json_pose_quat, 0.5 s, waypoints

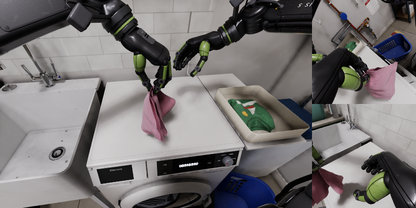R 464 -247 1103, -25 56 -79, 92 40 0, 54, tips 15 12 124, 21 81 125, 4 82 125, -13 82 122, -27 84 109. L 383 -111 1112, 0 0 -100, 45 90 0, 0, tips 15 -41 123, 22 -55 125, 4 -56 124, -12 -51 122, -28 -53 109. Base. Head -18 42. Camera 102 -28 1317, 71 -23 -67, -31 -95 0
{"right": {"position": [0.464, -0.247, 1.103], "rotation": [0.270, -0.518, -0.793, -0.175], "gripper": 0.054, "thumb": [0.015, 0.012, 0.124], "index": [0.021, 0.081, 0.125], "middle": [0.004, 0.082, 0.125], "ring": [-0.013, 0.082, 0.122], "little": [-0.027, 0.084, 0.109]}, "left": {"position": [0.383, -0.111, 1.112], "rotation": [0.000, 0.229, 0.973, -0.002], "gripper": 0.000, "thumb": [0.015, -0.041, 0.123], "index": [0.022, -0.055, 0.125], "middle": [0.004, -0.056, 0.124], "ring": [-0.012, -0.051, 0.122], "little": [-0.028, -0.053, 0.109]}, "base": [0.000, 0.000, 0.000], "head": [-0.315, 0.732]}

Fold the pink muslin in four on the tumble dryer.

{"right": {"position": [0.460, -0.225, 1.090], "rotation": [0.269, -0.528, -0.786, -0.178], "gripper": 0.053, "thumb": [0.015, 0.013, 0.124]}, "left": {"position": [0.380, -0.103, 1.115], "rotation": [-0.001, 0.087, 0.996, -0.001], "thumb": [0.016, -0.050, 0.120], "index": [0.021, -0.047, 0.122], "middle": [0.004, -0.054, 0.123], "little": [-0.028, -0.054, 0.109]}}
